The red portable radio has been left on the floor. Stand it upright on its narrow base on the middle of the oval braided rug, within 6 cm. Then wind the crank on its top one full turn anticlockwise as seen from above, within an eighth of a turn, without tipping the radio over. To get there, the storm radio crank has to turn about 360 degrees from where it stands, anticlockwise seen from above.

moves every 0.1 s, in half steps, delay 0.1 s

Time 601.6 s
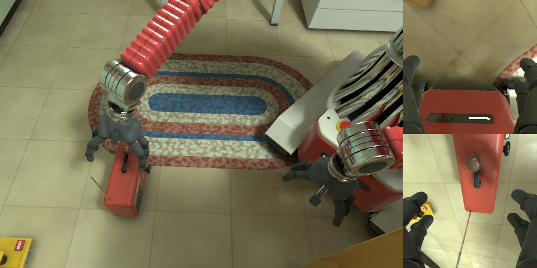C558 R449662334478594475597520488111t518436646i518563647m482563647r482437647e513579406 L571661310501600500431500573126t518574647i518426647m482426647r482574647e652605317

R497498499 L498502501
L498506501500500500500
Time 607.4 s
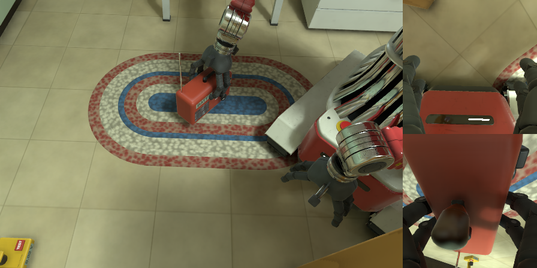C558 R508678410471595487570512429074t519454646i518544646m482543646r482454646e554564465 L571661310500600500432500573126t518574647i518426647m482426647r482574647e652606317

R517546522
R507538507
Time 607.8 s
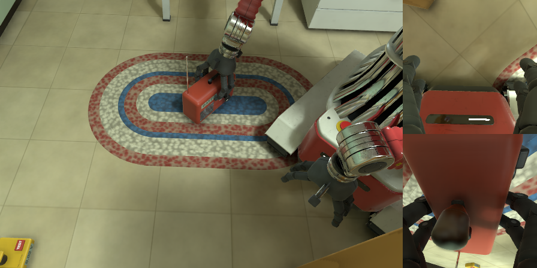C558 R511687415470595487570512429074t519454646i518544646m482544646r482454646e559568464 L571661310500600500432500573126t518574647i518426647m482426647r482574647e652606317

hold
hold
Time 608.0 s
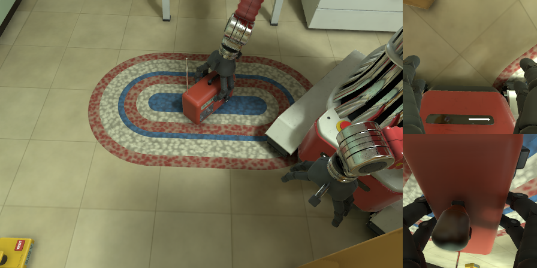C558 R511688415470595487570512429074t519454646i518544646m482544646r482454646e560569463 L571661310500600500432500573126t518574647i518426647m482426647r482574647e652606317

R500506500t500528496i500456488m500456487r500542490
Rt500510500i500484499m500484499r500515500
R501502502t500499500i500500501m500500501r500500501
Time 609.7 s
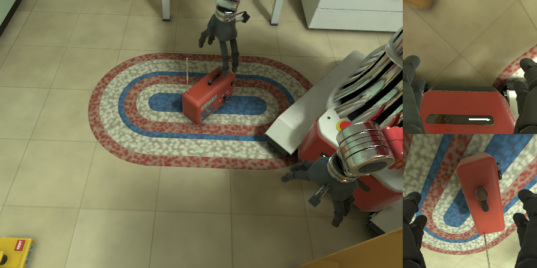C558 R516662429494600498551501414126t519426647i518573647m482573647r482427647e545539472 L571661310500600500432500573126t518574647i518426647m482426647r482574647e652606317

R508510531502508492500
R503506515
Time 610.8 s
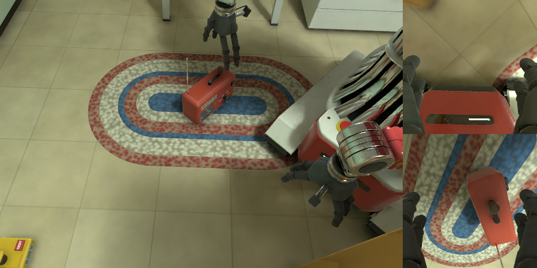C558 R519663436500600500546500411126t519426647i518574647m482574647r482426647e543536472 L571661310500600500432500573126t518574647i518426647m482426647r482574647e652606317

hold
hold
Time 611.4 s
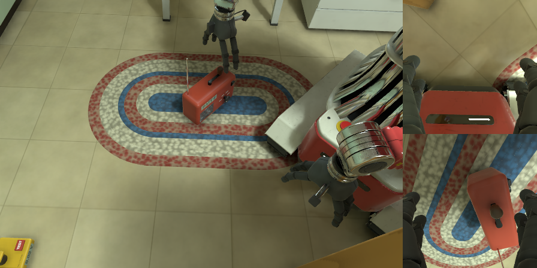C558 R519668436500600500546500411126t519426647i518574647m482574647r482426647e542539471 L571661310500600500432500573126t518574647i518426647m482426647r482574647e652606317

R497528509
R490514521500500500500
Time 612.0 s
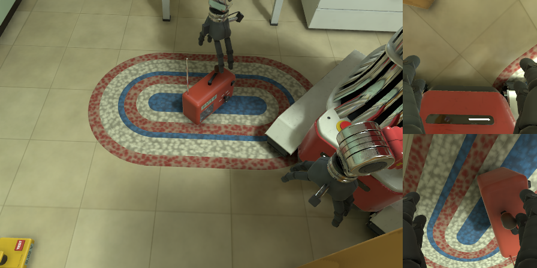C558 R514672442500600500547500412126t519426647i518574647m482576646r482426647e539542469 L571661310500600500432500573126t518574647i518426647m482426647r482574647e652606317

R440504518
R438506505m500497501
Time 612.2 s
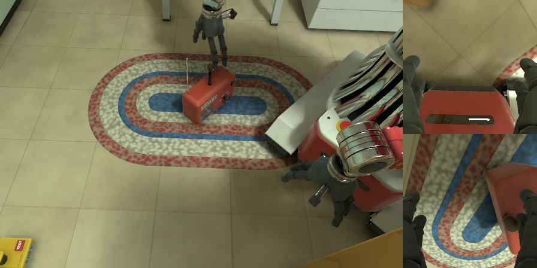C558 R509672445500600500547500412126t519426647i518574647m482576646r482426647e536541468 L571661310500600500431500573126t518574647i518426647m482426647r482574647e652606317

R440506489
R444504477
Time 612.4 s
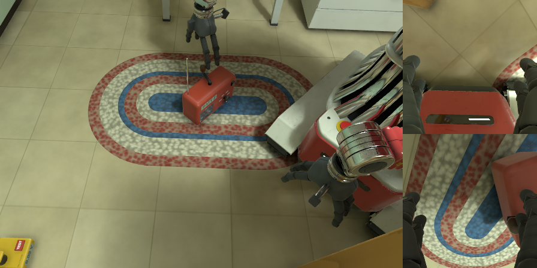C558 R502672445500600500547499412126t519426647i518574647m482575646r482426647e534541466 L571661310500600500432500573126t518574647i518426647m482426647r482574647e652606317

R451504463
R464506452
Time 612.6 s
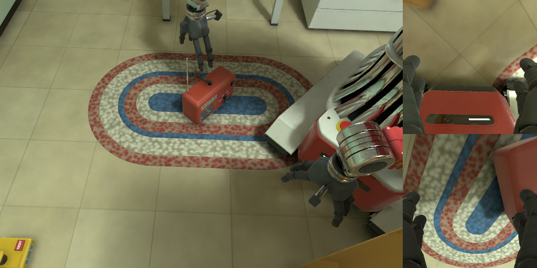C558 R497672442500600500547500412126t519426647i518574647m482573647r482426647e532544465 L571661310500600500432500573126t518574647i518426647m482426647r482574647e652606317

R478506445
R491504443
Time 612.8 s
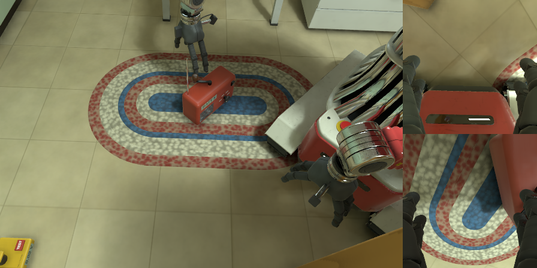C558 R494672436501600500547500412126t519426647i518574647m482572647r482426647e532547463 L571661310500600500432500573126t518574647i518426647m482426647r482574647e652606317

R506504441m500501499
R520504444m500502499
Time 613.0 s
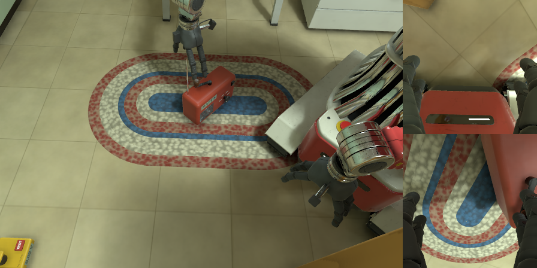C558 R493672430500600500547500412126t519426647i518574647m482571648r482426647e531549462 L571661310500600500432500573126t518574647i518426647m482426647r482574647e652606317

R535504451m500503499
R545504463m500504499
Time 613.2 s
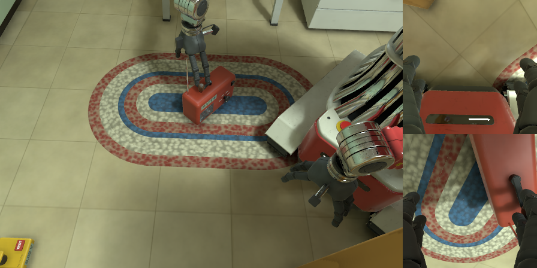C558 R496672424500600500547500412126t519426647i518574647m482571648r482426647e532551462 L571661310500600500432500573126t518574647i518426647m482426647r482574647e652606317

R554504476m500505498
R558504490
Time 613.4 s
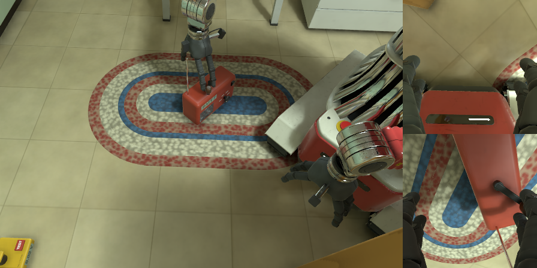C558 R501672420500600500547500412126t519426647i518574647m482573647r482426647e533552462 L571661310500600500432500573126t518574647i518426647m482426647r482574647e652606317

R558504505
R555504519e523482521
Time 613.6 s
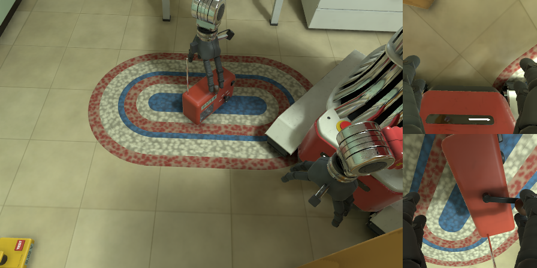C558 R508672420500600500547500412126t519426647i518574647m482574646r482426647e535551463 L571661310500600500432500573126t518574647i518426647m482426647r482574647e652606317

R548504533m500502499
R540506543
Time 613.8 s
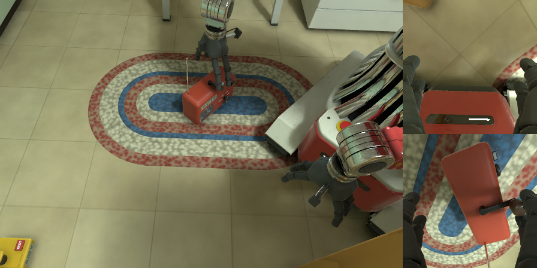C558 R514672422500600500546500411126t519426647i518574647m482575646r482426647e537550465 L571661310500600500432500573126t518574647i518426647m482426647r482574647e652606317

R525504553m500501500
R513504556m500500501
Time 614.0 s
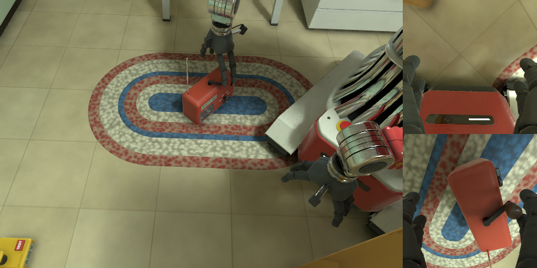C558 R518672427500600500547500412126t519426647i518574647m482576645r482426647e539547467 L571661310500600500432500573126t518574647i518426647m482426647r482574647e652606317

R503506551m500498501
R495506539
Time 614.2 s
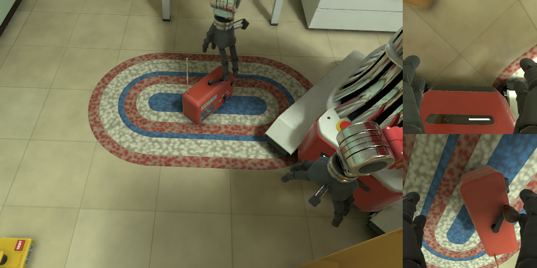C558 R519672433500600500547500412126t519426647i518574647m482578645r482426647e539544468 L571661310500600500432500573126t518574647i518426647m482426647r482574647e652606317

R492504527m500496502
R492504517m500496502
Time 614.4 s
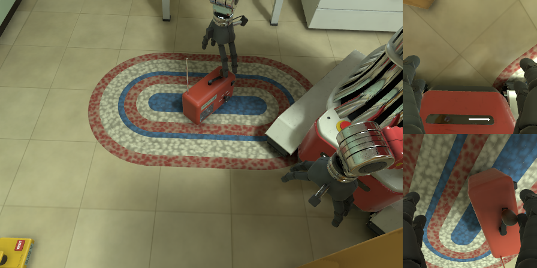C558 R518672437500600500547500412126t519426647i518574647m482577645r482426647e538542469 L571661310500600500432500573126t518574647i518426647m482426647r482574647e652606317

R496506508
Rm500496502
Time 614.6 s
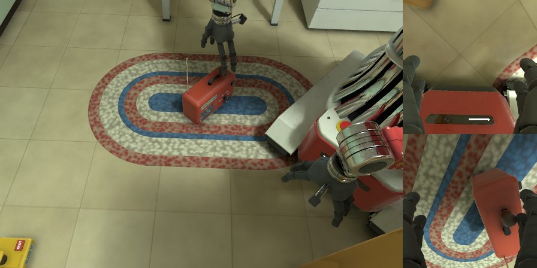C558 R517672438500600500547500412126t519426647i518574647m482576646r482426647e537540468 L571661310500600500432500573126t518574647i518426647m482426647r482574647e652606317

Rm500496501
Rm500496501
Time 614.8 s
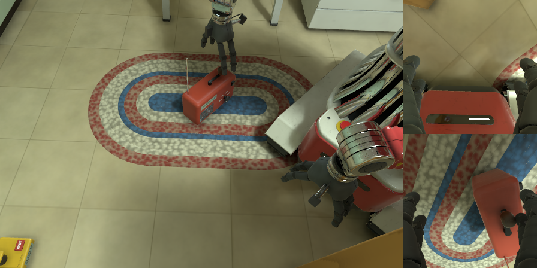C558 R517672439500600500547500412126t519426647i518574647m482575647r482426647e536540468 L571661310500600500432500573126t518574647i518426647m482426647r482574647e652606317

hold
hold
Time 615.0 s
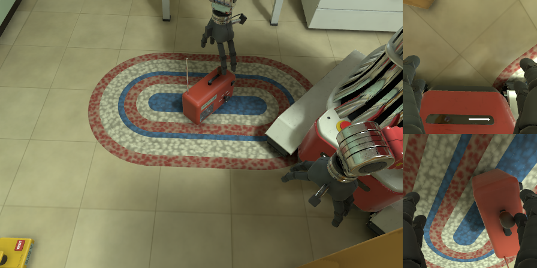C558 R517672439500600500547500412126t519426647i518574647m482573647r482426647e536540468 L571661310500600500432500573126t518574647i518426647m482426647r482574647e652606317

hold
R502492496
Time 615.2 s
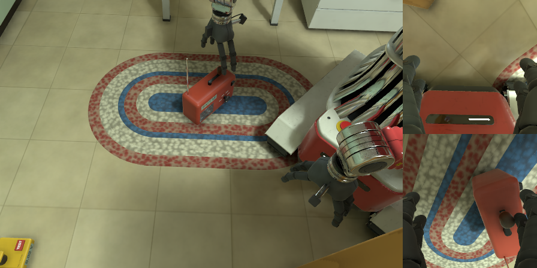C558 R518672439500600500547500412126t519426647i518574647m482573647r482426647e537541468 L571661310500600500432500573126t518574647i518426647m482426647r482574647e652606317

R506478491
R502460492m500501500e493454507
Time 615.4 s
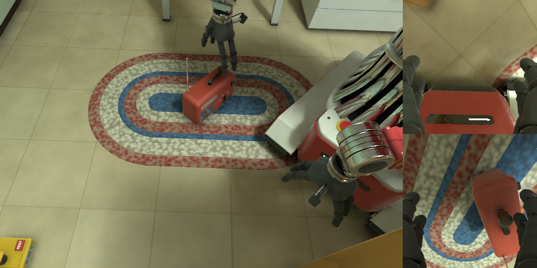C558 R518670438500600500547500412126t519426647i518574647m482572647r482426647e536540468 L571661310500600500432500573126t518574647i518426647m482426647r482574647e652606317

R493448490e494444509
R477442477e494448506 Le502498499
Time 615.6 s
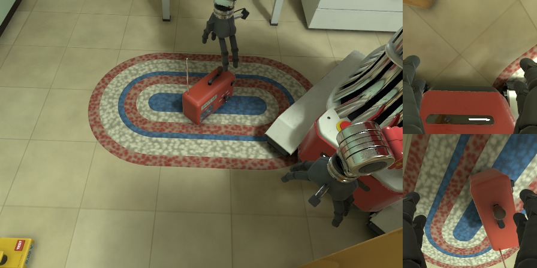C558 R518665437500600500547500412126t519426647i518574647m482573647r482426647e535535469 L571661310500600500432500573126t518574647i518426647m482426647r482574647e652606317

R457442461e513472513
R443450449e522500512
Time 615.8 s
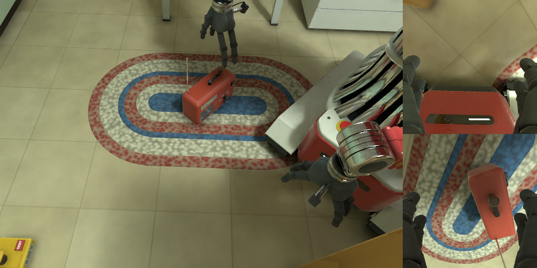C558 R515658434500600500547500412126t519426647i518574647m482574647r482426647e534530469 L571661310500600500432500573126t518574647i518426647m482426647r482574647e652606317

R439460444e503508501
R443470446
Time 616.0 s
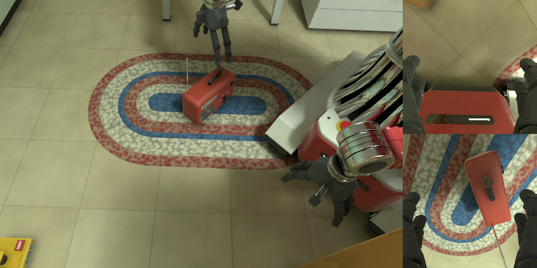C558 R509653429500600500547500412126t519426647i518574647m482574647r482426647e536529470 L571661310500600500431500573126t518574647i518426647m482426647r482574647e652606317

R450474454
R461482466
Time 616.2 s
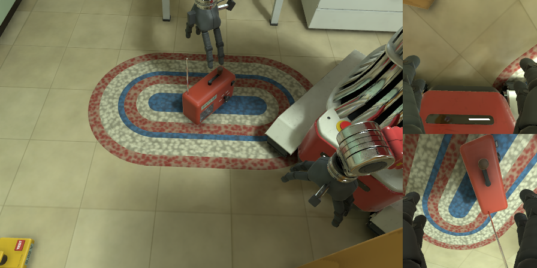C558 R503649423500600500547500412126t519426647i518574647m482574647r482426647e533530469 L571661310500600500432500573126t518574647i518426647m482426647r482574647e652606317

R471488474
R483496485
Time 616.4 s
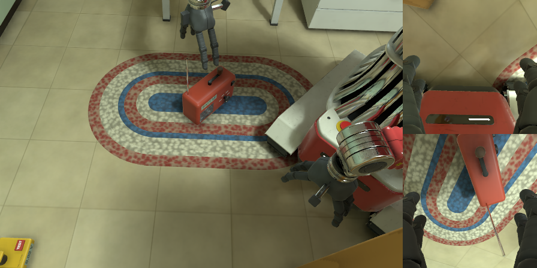C558 R500647420500600500547500412126t519426647i518574647m482574647r482426647e530529467 L571661310500600500432500573126t518574647i518426647m482426647r482574647e652606317

hold
hold
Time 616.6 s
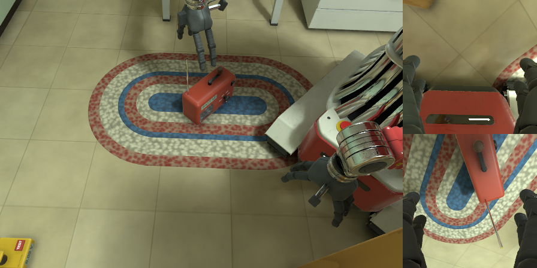C558 R498646418500600500547500412126t519426647i518574647m482574647r482426647e529529466 L571661310500600500432500573126t518574647i518426647m482426647r482574647e652606317

hold
hold
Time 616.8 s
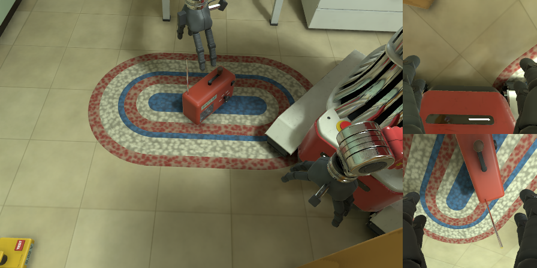C558 R498646418500600500547500412126t519426647i518574647m482574647r482426647e529529466 L571661310500600500432500573126t518574647i518426647m482426647r482574647e652606317

hold
hold
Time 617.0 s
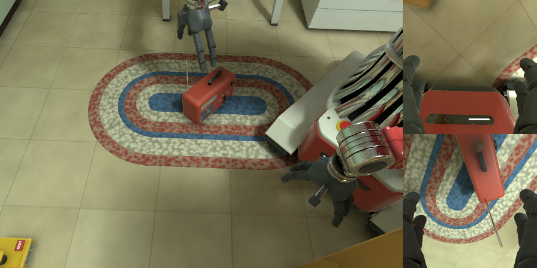C558 R498646418500600500547500412126t519426647i518574647m482574647r482426647e529529466 L571661310500600500432500573126t518574647i518426647m482426647r482574647e652606317

hold
hold
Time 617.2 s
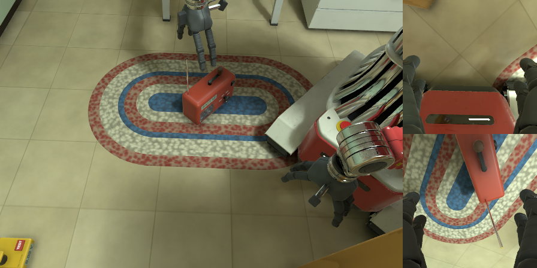C558 R498646418500600500547500412126t519426647i518574647m482574647r482426647e529529466 L571661310500600500432500573126t518574647i518426647m482426647r482574647e652606317

hold
hold
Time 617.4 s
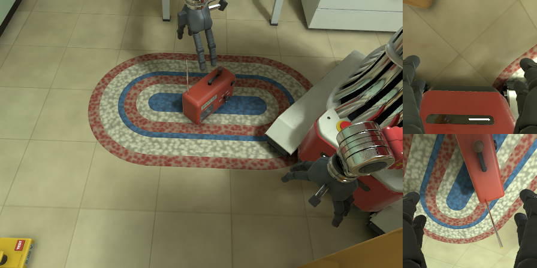C558 R498646418500600500547500412126t519426647i518574647m482574647r482426647e529529466 L571661310500600500432500573126t518574647i518426647m482426647r482574647e652606317

hold
hold
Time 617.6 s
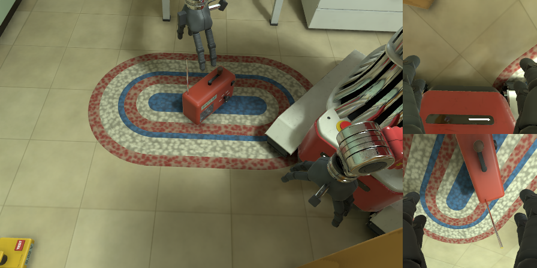C558 R498646418500600500547500412126t519426647i518574647m482574647r482426647e529529466 L571661310500600500432500573126t518574647i518426647m482426647r482574647e652606317

hold
hold
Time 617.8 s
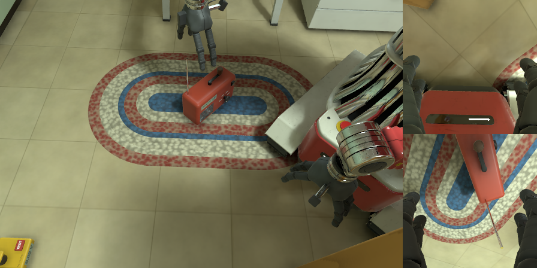C558 R498646418500600500547500412126t519426647i518574647m482574647r482426647e529529466 L571661310500600500432500573126t518574647i518426647m482426647r482574647e652606317

hold
